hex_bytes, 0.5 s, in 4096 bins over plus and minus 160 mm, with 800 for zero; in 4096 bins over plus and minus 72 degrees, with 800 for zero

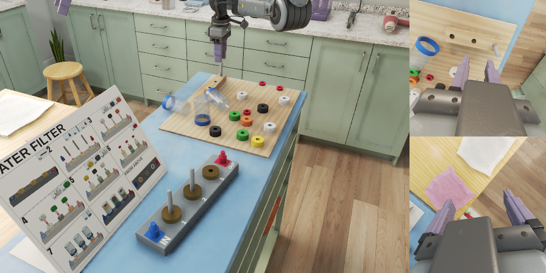R -470 285 1139, -44 88 -20, -42 -1 91, 94. L 55 507 1245, 0 100 -1, 40 1 91, 32. Base. Camera 638, -1 58 82, 100 1 0

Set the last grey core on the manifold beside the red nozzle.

8008008008008008000008899DA8C17F8804815AA2800800800
